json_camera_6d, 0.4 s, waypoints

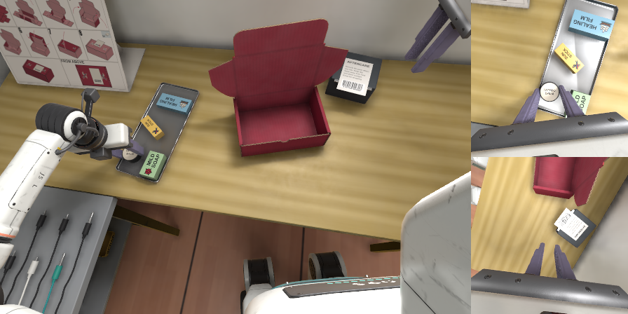R 392 -210 533, 8 37 93, -12 -92 38, 26. L -301 -13 700, 5 19 98, 99 -14 -2, 50. Base. Camera 643, -8 -39 -92
{"right": {"position": [0.392, -0.210, 0.533], "rotation": [-0.990, 0.138, 0.028, -0.117, -0.918, 0.379], "gripper": 0.026}, "left": {"position": [-0.301, -0.013, 0.700], "rotation": [-0.132, -0.972, 0.195, 0.990, -0.139, -0.023], "gripper": 0.050}, "base": [0.000, 0.000, 0.000]}

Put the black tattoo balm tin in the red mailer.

{"right": {"position": [0.392, -0.209, 0.533], "rotation": [-0.990, 0.138, 0.028, -0.117, -0.918, 0.379], "gripper": 0.026}, "left": {"position": [-0.281, -0.031, 0.669], "rotation": [-0.132, -0.972, 0.193, 0.990, -0.138, -0.023], "gripper": 0.048}, "base": [0.000, 0.000, 0.000]}
